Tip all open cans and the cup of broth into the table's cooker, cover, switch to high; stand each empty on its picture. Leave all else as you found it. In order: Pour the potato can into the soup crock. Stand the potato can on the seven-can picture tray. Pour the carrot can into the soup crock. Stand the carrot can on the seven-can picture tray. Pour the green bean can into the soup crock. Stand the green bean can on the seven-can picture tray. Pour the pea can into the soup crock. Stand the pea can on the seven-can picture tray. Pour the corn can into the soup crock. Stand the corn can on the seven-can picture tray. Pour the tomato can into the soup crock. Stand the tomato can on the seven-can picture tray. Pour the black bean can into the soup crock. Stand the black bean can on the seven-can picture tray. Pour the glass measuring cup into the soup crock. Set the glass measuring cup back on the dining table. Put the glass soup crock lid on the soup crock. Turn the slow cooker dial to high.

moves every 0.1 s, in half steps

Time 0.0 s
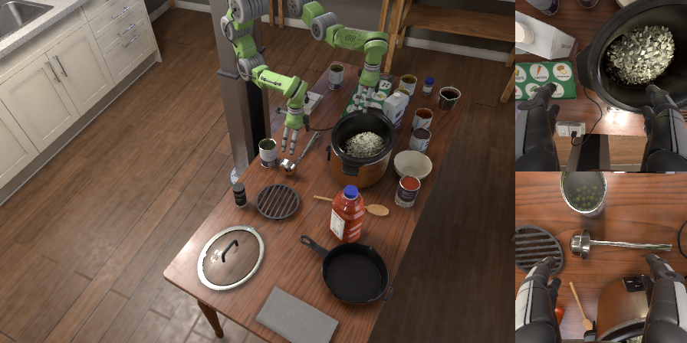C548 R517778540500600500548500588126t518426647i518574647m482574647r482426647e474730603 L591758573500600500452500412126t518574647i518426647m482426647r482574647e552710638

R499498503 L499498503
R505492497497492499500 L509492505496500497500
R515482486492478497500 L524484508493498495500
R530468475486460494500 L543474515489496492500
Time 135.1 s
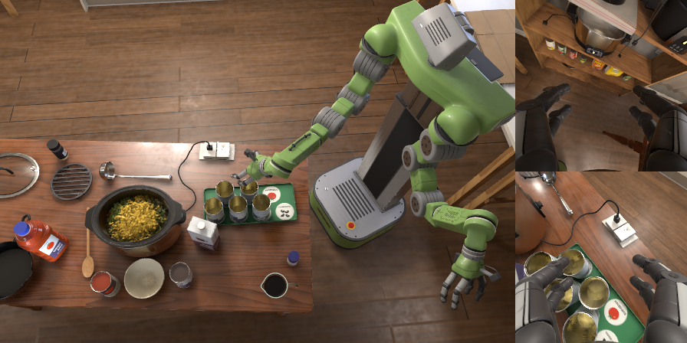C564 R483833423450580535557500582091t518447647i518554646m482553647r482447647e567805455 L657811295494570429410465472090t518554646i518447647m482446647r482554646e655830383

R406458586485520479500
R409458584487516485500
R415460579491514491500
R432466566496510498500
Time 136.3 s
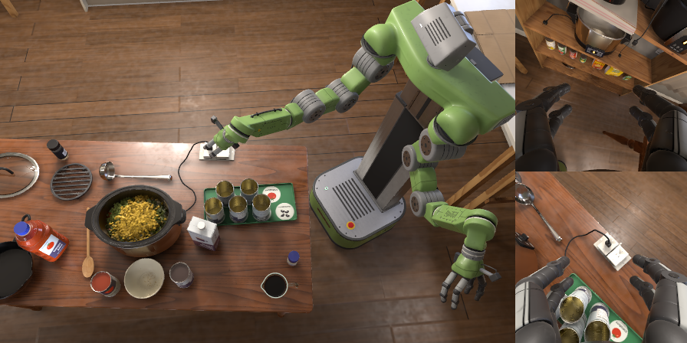C564 R460823444463587534567500574091t518447647i518554646m482553647r482447647e546790463 L657811296495570429410465472090t518554646i518447647m482446647r482554646e655830384

B502480504
R498500508 B503472505
B504464506
B505457507
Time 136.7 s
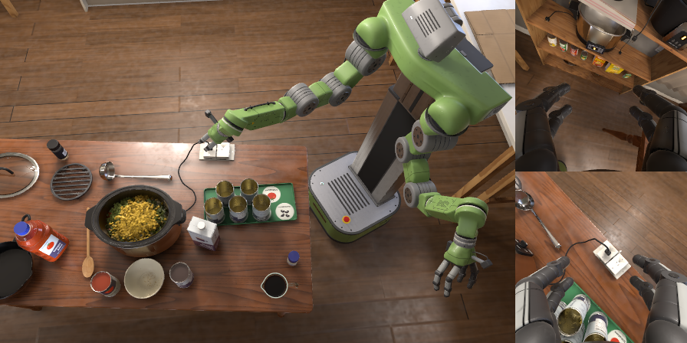C564 R454823452463587533566500575091t518447647i518554646m482553647r482447647e540790471 L652811307496570429411465471090t518554646i518447647m482446647r482554646e650830393

B505450509
B506444511
B507439512
B507434512
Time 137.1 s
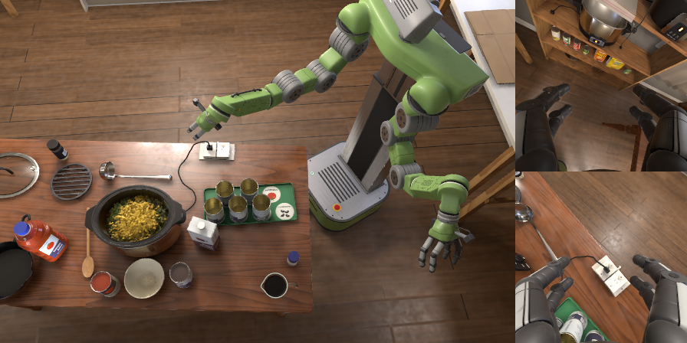C564 R441823465462587532564500577091t518447647i518554646m482553647r482447647e527790486 L644811326498570429412465468090t518554646i518447647m482446647r482554646e640830411

B507430512
B508428513
B509426514
B508425514
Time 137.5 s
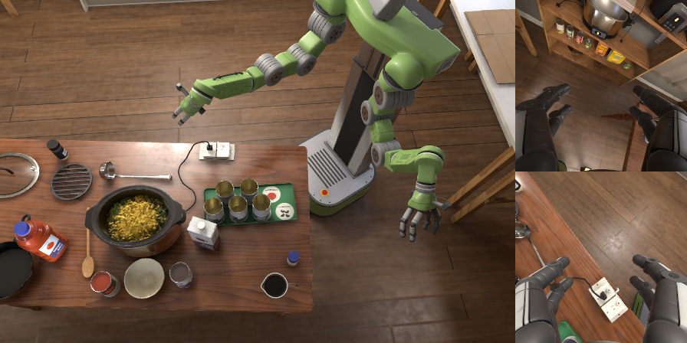C564 R427823481461587530561500579091t518447647i518554646m482553647r482447647e510790506 L634810348500570429413465466090t518554646i518447647m482446647r482554646e626830435

B508424514
B508426513
B508428513
B507431512
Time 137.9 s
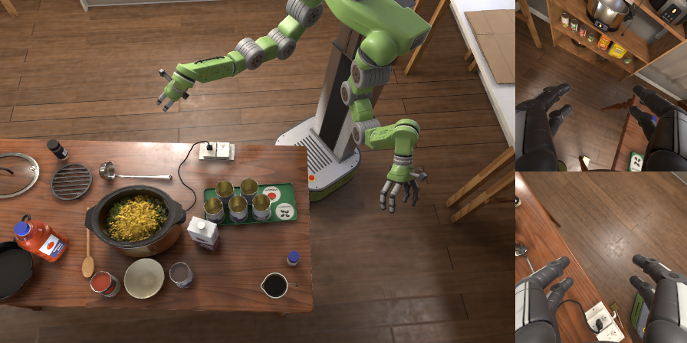C564 R407823500460587528558500582091t518447647i518554646m482553647r482447647e492790527 L619810377503570429414465462090t518554646i518447647m482446647r482554646e610830460

B507435512
B507439511
B506445510
B505450509
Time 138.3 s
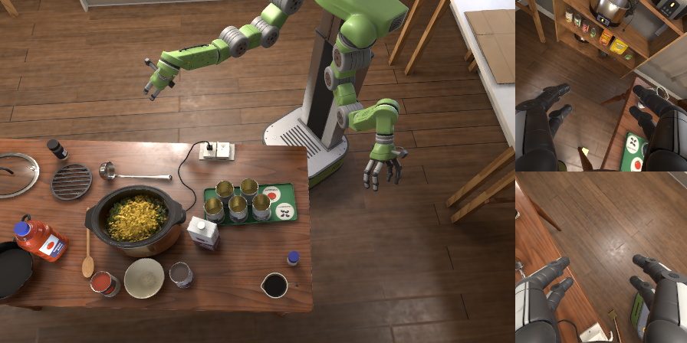C564 R393823511459587527555500583091t518447647i518554646m482553647r482447647e475790543 L610811394505570429416465459090t518554646i518447647m482446647r482554646e596830480

B505458508
B504465507
B503473505
B502481503
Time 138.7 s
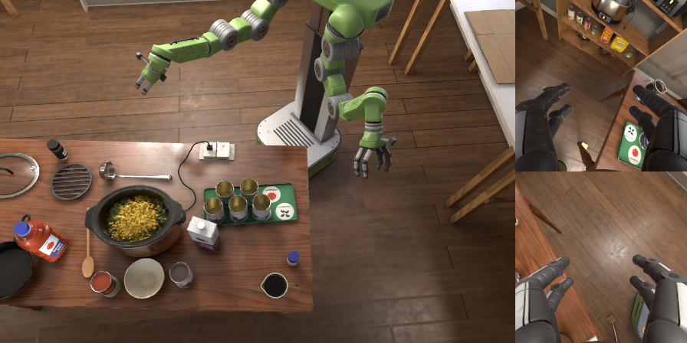C564 R383823520458587526554500584091t518447647i518554646m482553647r482447647e466790552 L602810407507570429416465458090t518554646i518447647m482446647r482554646e587830492

B501489502
B502494502
B506492504
B514483508
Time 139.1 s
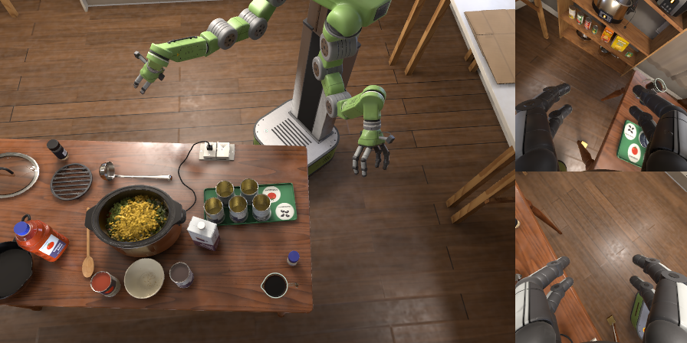C564 R382822519457587526553500585091t518447647i518554646m482553647r482447647e462790554 L601811409507570429417465457090t518554646i518447647m482446647r482554646e584830494

B522472514
B530463518
B536456521
B541451524
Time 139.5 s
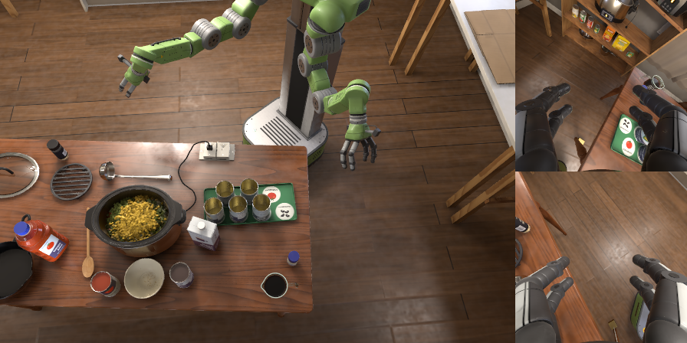C564 R367823516457587524549500587091t518447647i518554646m482553647r482447647e446790553 L591811415510570430419465453090t518554646i518447647m482446647r482554646e570830500

B543449526
B543449527
B542450526
B539453523
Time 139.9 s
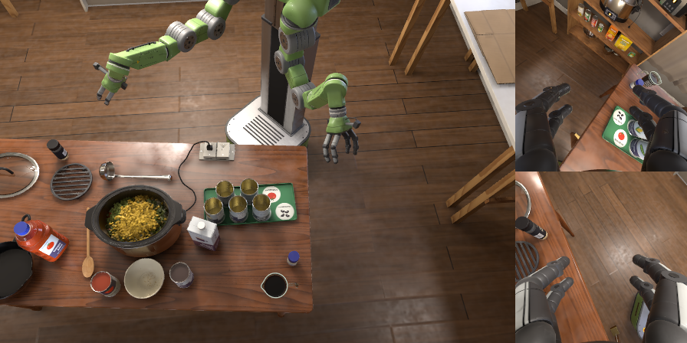C564 R343823505455587521542500591091t518447647i518554646m482553647r482447647e421790550 L574811423516570431423465447090t518554646i518447647m482446647r482554646e550830506

B535458520
B528466517
B521474513
B512484508
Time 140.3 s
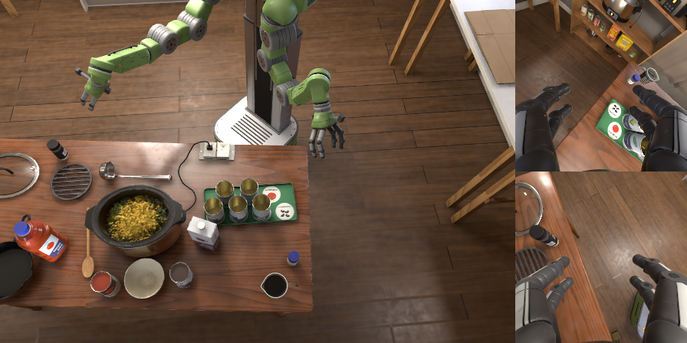C564 R328824500455587519538500593091t518447647i518554646m482553647r482447647e404790547 L563810428520570431425465443090t518554646i518447647m482446647r482554646e534830510

B506493504
B505498505
B510498510
B517495517
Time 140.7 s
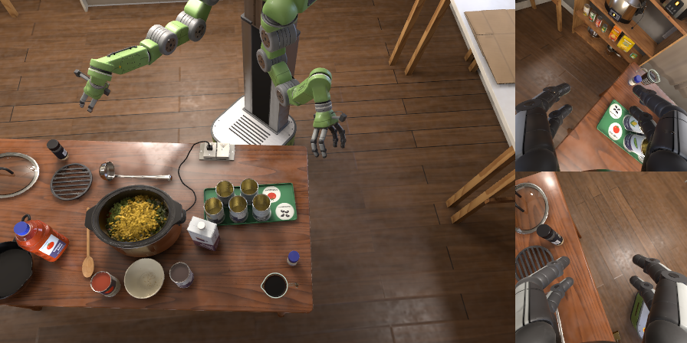C564 R329822497453587518536500593091t518447647i518554646m482553647r482447647e401790545 L566811429520570432427465442090t518554646i518447647m482446647r482554646e532830510

B524493524
B531491530
B537489536
B542487542
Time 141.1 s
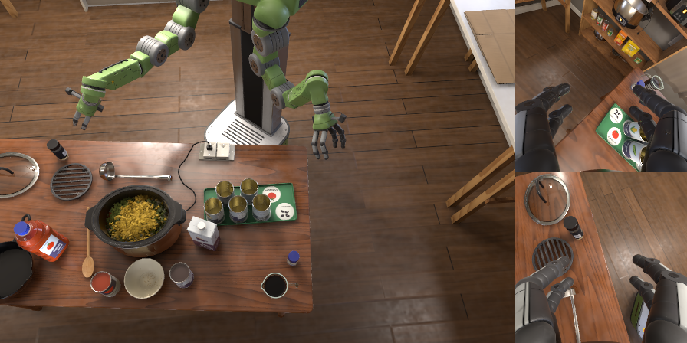C564 R325823472452587513527500596091t518447647i518554646m482553647r482447647e394790530 L567811428527570434432465435090t518554646i518447647m482446647r482554646e528830506

B547487547
B551486551
B555485554
B558484557
